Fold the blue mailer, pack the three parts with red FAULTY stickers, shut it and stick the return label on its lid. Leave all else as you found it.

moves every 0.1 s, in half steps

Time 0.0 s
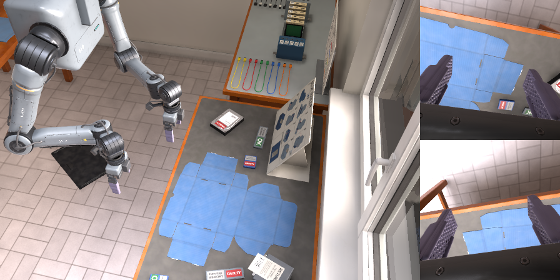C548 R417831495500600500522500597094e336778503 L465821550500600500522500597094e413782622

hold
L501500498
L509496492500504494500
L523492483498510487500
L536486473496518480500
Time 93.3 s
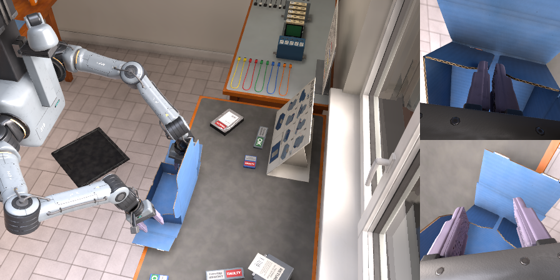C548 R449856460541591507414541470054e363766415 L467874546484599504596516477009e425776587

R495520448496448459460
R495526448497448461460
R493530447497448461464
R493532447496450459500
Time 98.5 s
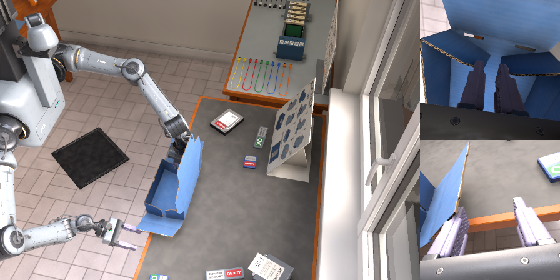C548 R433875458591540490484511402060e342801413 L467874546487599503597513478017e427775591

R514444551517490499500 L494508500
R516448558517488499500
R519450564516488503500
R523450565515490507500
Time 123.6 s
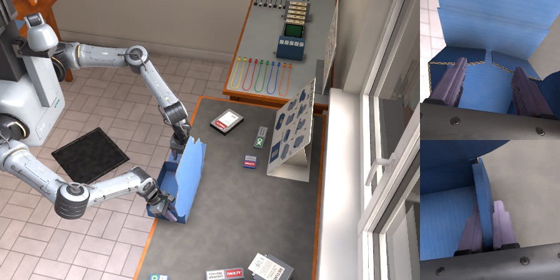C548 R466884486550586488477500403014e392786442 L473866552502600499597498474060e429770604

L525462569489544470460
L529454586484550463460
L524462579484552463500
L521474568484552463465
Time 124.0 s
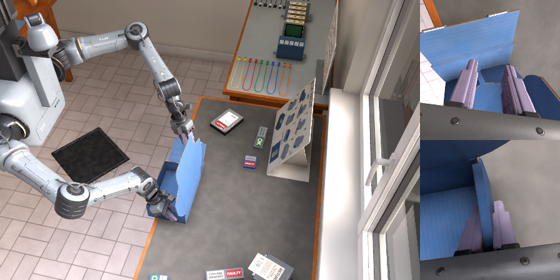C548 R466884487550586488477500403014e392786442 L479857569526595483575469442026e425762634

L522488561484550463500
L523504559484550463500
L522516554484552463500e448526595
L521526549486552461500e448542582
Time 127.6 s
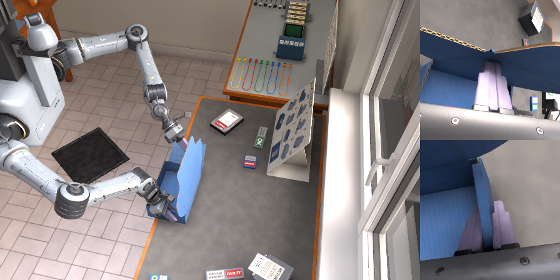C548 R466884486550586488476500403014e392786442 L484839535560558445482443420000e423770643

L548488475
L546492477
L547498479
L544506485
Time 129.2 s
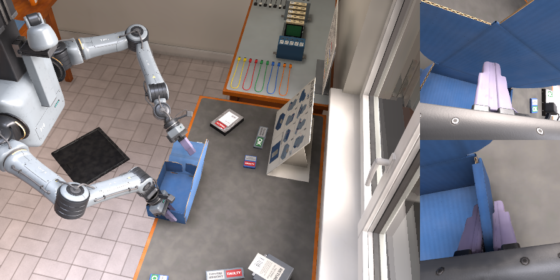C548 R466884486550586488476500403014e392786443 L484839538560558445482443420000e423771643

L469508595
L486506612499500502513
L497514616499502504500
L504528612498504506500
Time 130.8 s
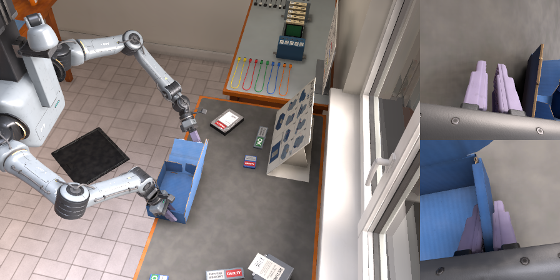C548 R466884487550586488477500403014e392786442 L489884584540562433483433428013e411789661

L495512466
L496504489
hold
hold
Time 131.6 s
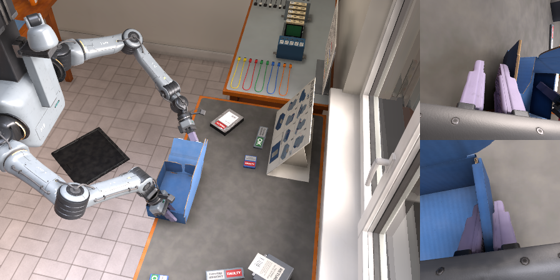C548 R466884487550586488477500403014e392786442 L488873576539556427485426435025e411788662

L491446455489502504540
L485454437496502502538
L483466425e518486479
L481480421e523490470
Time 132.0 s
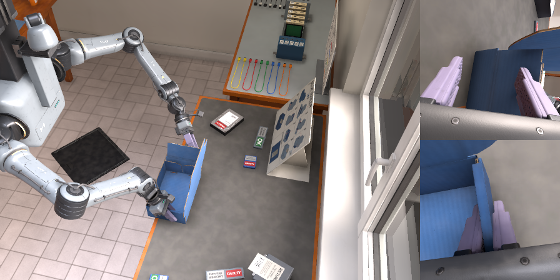C548 R466884487550586488477500403014e392786442 L484865562538554425485424437070e412785660

L481492418
L481504418
L478522421504500498500
L481534431513500498494
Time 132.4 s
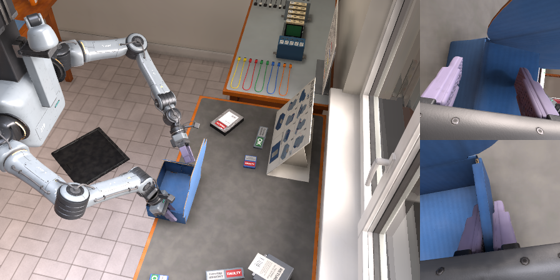C548 R466884487550586488477500403014e392786442 L480867545539556427485425435070e418787651

L487532457525500495500
L493524481536500492490
L494526492542502491500e526468448
L495528493545502491500e527468438
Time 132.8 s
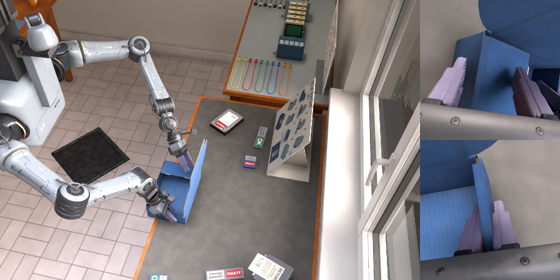C548 R466884486550586487476499403014e392786442 L480872541543571444481447417060e423784641

L495526490545502491500e525476431
L494528492543500490500e522482422
L495530493543500490500
L497530497543502492489
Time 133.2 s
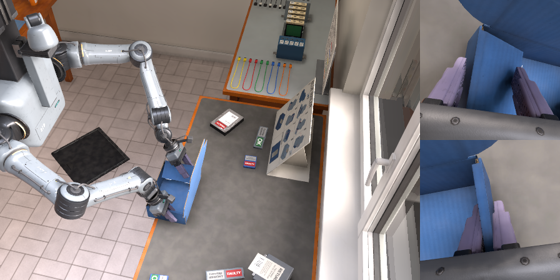C548 R466884486550586487476499403014e392786442 L479876540549582471478479405056e428778625

L497530503541500493500
L497532503535500493490
L499534507531502495490
L498530509527502497490
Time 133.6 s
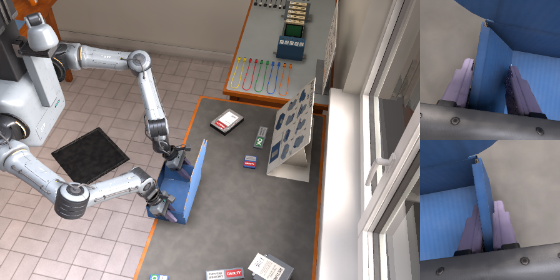C548 R466884486550586487476500403014e392786442 L480881543554584492477506403039e429779609

L500518524527500499490
L501508533526498501490
L502504531518498500490
L503504527513498500490
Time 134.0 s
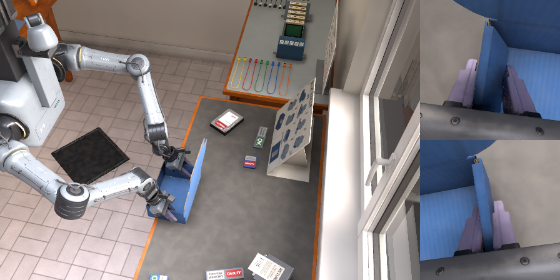C548 R466884487550586488477500403014e392786443 L480881545554584501476517404034e428779604

L503504521511498502490
L503504515510498501490
L502504513510498501490
L502504513508498499490
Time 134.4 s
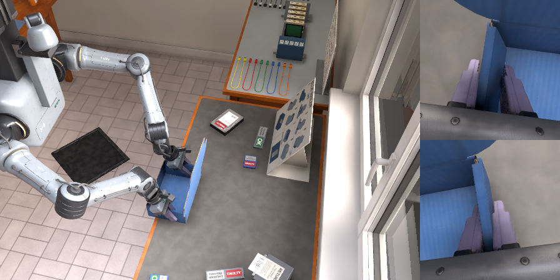C548 R466884487550586488477500403014e392786443 L481881546554584502477517404029e428779604

L502506513508498499490
L501506511508498499490
L502506510510498498490
L502506510508498499490
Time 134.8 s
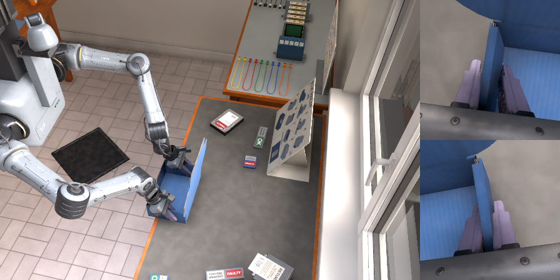C548 R466884487550586488477500403014e392786443 L481881547554584502477517404025e429779604

L501506508508498499490
L501506508510498498490
L500506506508498499490
L500508506508498499490
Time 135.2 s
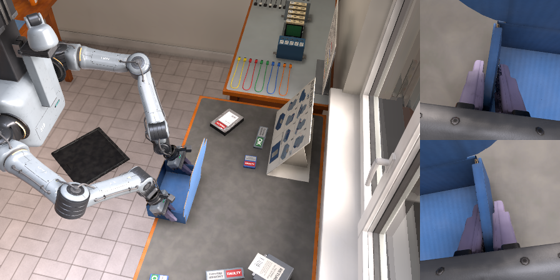C548 R466884487550586488477500403014e392786443 L481881547554584503477518404019e428779604

L499508504506500500491
L499508504506500500491
L499508504506498500497
L502514504
L503520505506500500500
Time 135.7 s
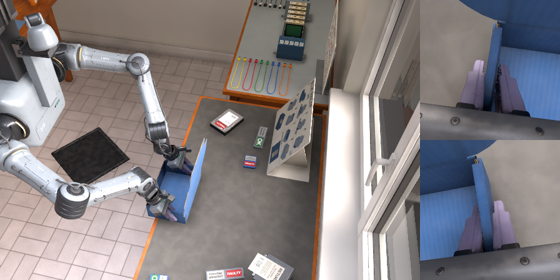C548 R466884487550586488477500403014e392786442 L481881547554584503477518404018e428779604

L503526505
L503530505
L500528506
L498530506506498500497
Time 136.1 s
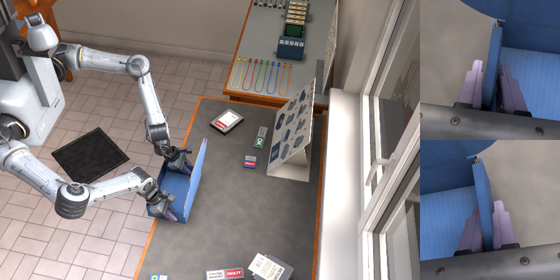C548 R466884487550586488476500403014e392786442 L482883547554584503477518405021e428780604

L496532505
L496532505504500498508
L496536505
L497536503503500497508
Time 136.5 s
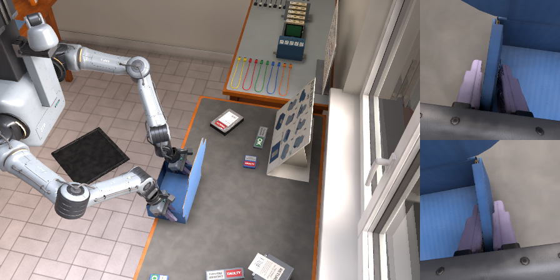C548 R466884487550586488477500403014e392786442 L482885548552585505477519405023e428782602

L497534503
L500532503499500492521
hold
hold
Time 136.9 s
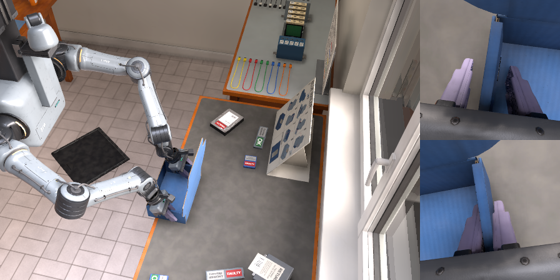C548 R466884487550586488477500403014e392786442 L481886548550587505476520405045e428782602

hold
hold
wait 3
L502526501499500489505
L502514501496500489500
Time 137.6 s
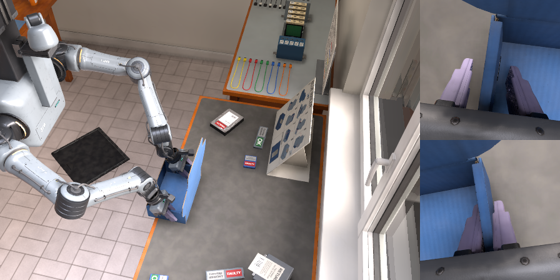C548 R466884487550586488477500403014e392786442 L481886548549587505475520405045e428782601

L502500501491498489500e503494518
L500494500487498491500
L500490500484500494500
L500494500488500495500
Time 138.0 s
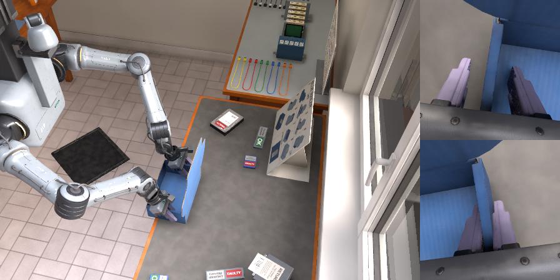C548 R466884487550586488476500403014e392786442 L481884547551586497476511403050e429780606

hold
hold
hold
hold
hold
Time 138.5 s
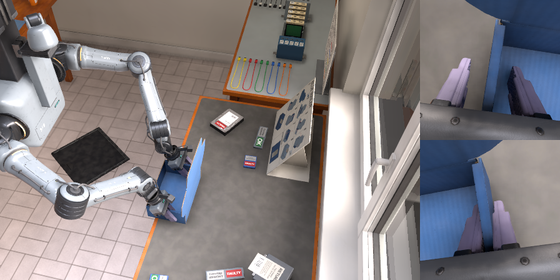C548 R466884487550586488477500403014e392786442 L481884547552585497477510403050e429780608

R520502496 L508474499
R536502492 L518446497
R546502489 L524432497500498500500
R546502489 L521436497
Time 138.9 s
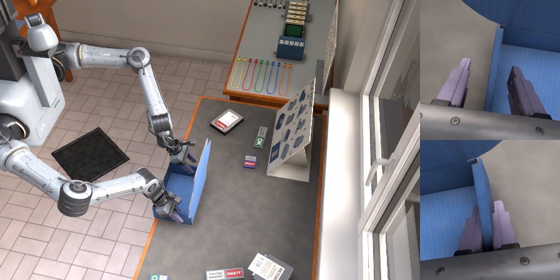C548 R474884485550586488477500403014e393786445 L485872547552585497477510403050e429774609

R542502491500500500500 L518438494
R538502493500500500532 L517442496
R524502494 L513464498
hold
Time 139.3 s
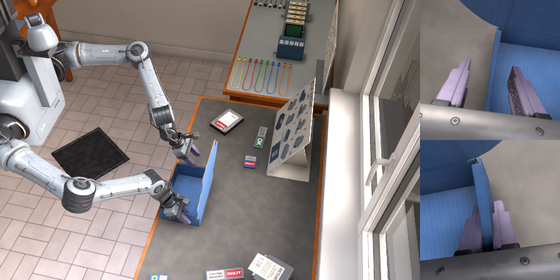C548 R481884483550586489477500403014e396787449 L488862546552585497477510403050e429768610

hold
R498502499
hold
hold
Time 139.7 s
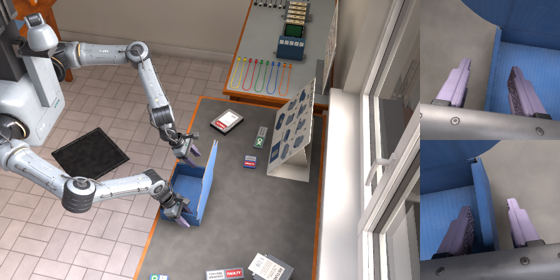C548 R480884483550586488477500403046e396787449 L488863546552585497477510403050e429768609

hold
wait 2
R492464503 L498502514498488506460
R482428506 L496502529494476510460e502496504
R479414506 L498502533492474512460e501498511
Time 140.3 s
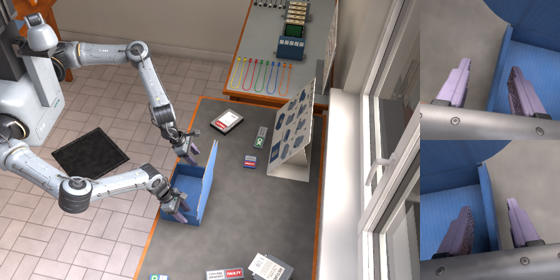C548 R478874484550586488477500403046e395783446 L487863550548588500488507401049e429768610

R477420509502504501460 L500502534495474512500
R478438523507516504460 L497504534494474513460
R478460534513528503460 L495504533492474512472
R478482550519542506500 L498504536494474510500
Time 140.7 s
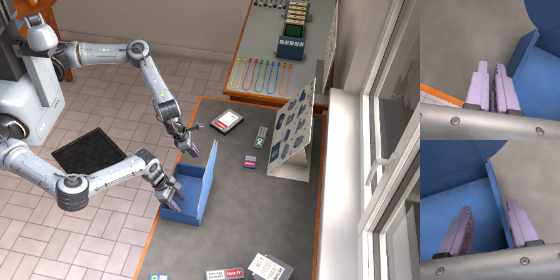C548 R473862490547587487462507408038e394777444 L487864557539592504508501400010e429769613

R476496561525552508500 L498502533495474512500
R478504565528556511470e527516552 L497502531494474513500
R476506564528558511500e525512553 L497502531492474512500
R478506565526558509500e525494553 L497502534492474512500
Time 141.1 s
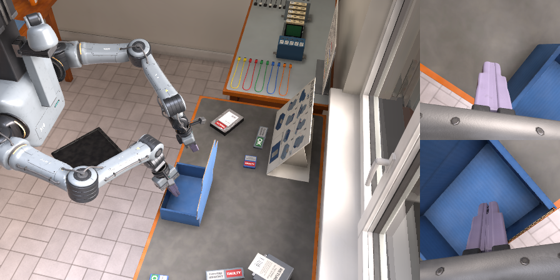C548 R467863504535593489427520435001e400780454 L486864564530595506527498404000e429771617

R477506567523556510500e526478556 L497504531494474513500
R476504564521558510500e523472556 L497504531494474513500
R476504564521560510500e522472561 L497502531495474512500
R476504564519560511500e519480561 L497502531494474510500
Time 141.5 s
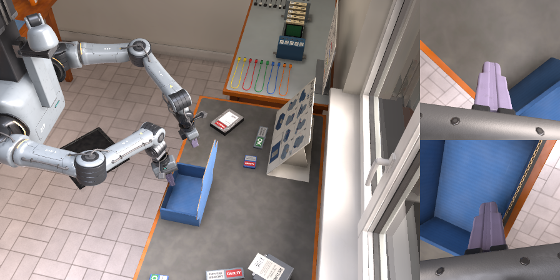C548 R462864518524597491405521476000e405775467 L485865571519598507546497411000e429772620

R476502564516560512500e514490560 L498502530492474512500
R476502564514562512500e513488564 L497500531494474513500e499494507
R476506564514562512500e509482566 L497502531494476513500e501490508
R478504565514560512500e508480565 L498502530492476512500e497492513
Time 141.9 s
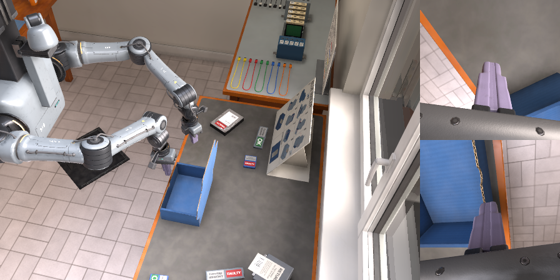C548 R457865532511599494404512524000e408772481 L485865578509600504563498422000e428772622

R478502565512560513500e505484562 L498502530494474510500e498494511
R477504567512562513500e501494557 L495502530495474512500e498496509
R479502561511558512500e501502545 L496500529495476512500e499498507
R487502536506536508500 L498502517496484507500
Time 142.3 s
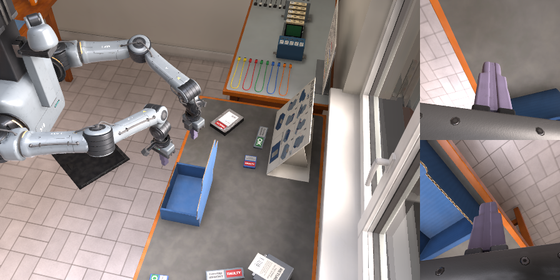C548 R453866546500600499422501563000e408770493 L484865584500600501576500435000e428771624

R495500512
hold
hold
hold
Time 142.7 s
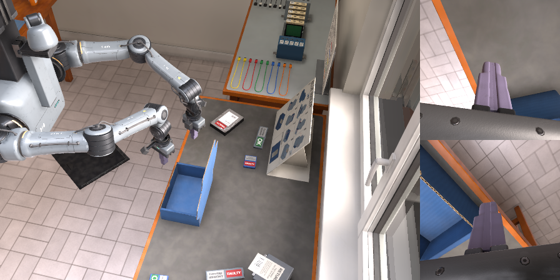C548 R452866546500600500423500564000e408770494 L484865584500600500577500436000e428771624

hold
R502500501
hold
R502500501
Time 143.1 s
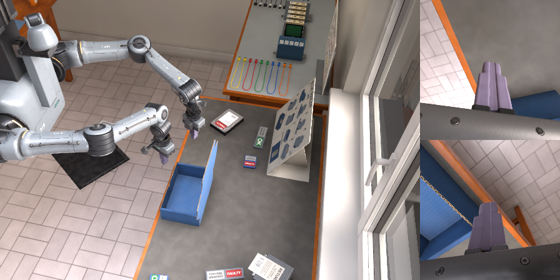C548 R453866547500600500423500564000e408770494 L484865584500600500577500436000e428771624

hold
hold
hold
B501502500
B505509499
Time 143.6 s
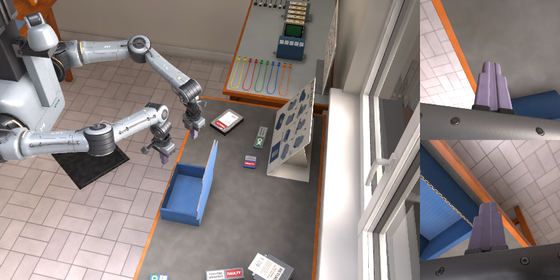C548 R453866547500600500423500564000e408770495 L484866584500600500577500436000e428771625

B509518498
B514527497
B518536497
B522544496
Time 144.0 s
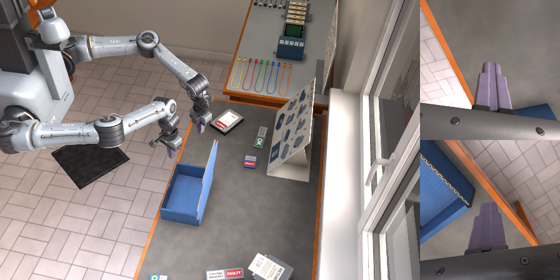C548 R462866557500600500424500565000e415770504 L494866595500600500576500435000e436771634

L502498504 B525549495
B527554495
B529557495
B530559494
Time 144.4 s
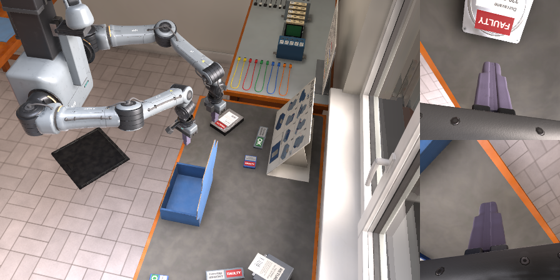C548 R478866577500600500425500566000e430770523 L511865614500600500575500434000e453771653

B529559494
B529557494
B527554495
B525550495
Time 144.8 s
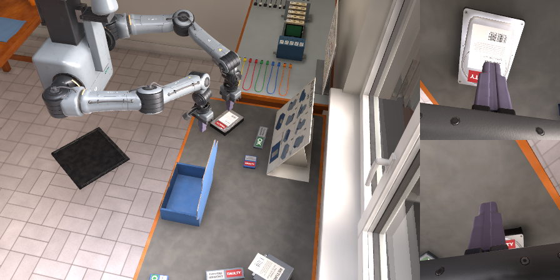C548 R496865597500600500426500567000e447770544 L529865634500600500574500433000e472771674

B522544496
B519537497
B515530497
B510521498
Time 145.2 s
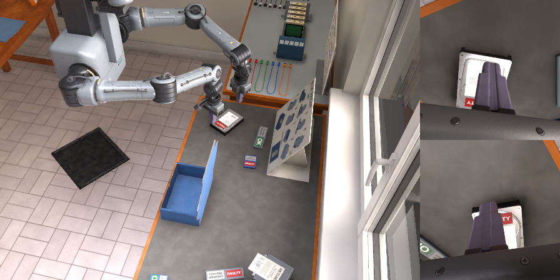C548 R507865610500600500427500568000e458770558 L540865646500600500573500432000e485771687

B506511499
hold
hold
hold
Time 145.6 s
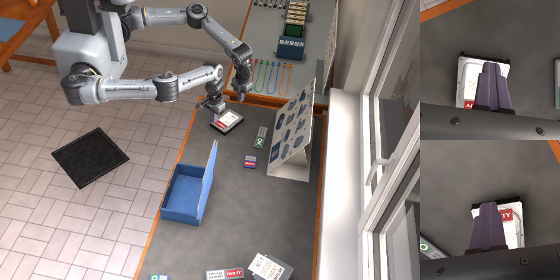C548 R507866610500600500427500568000e460770561 L541865646500600500573500432000e487771689

hold
hold
hold
hold
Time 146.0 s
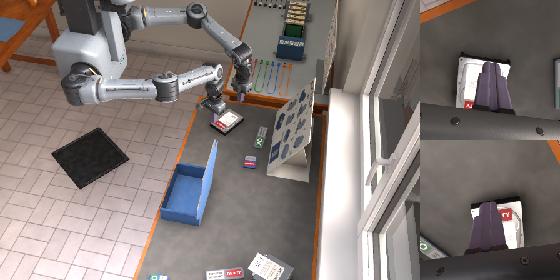C548 R507866610500600500427500568000e460770561 L541865646500600500573500432000e487771689

hold
hold
R502534507 L500534506
R501566511 L499566510
R498574511 L495574509
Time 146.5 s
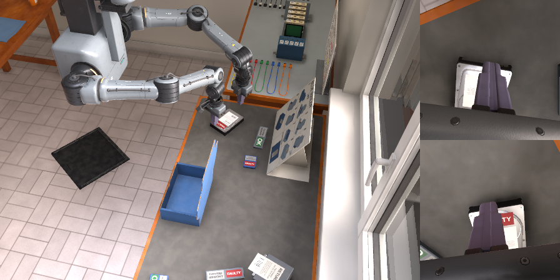C548 R508873611500600500427500568000e460775563 L541873647500600500573501432000e487775689

R502564507 L499564502
R506558502 L500560497
R504554501 L498554496
R503540505 L494540495
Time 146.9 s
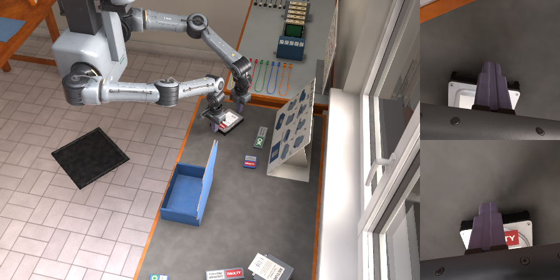C548 R508886612500600500427500568000e459784569 L540886647500600500573501432000e486783685

R505522510 L492524493
R511508512 L492510491
R514502512 L492500488
L492498491
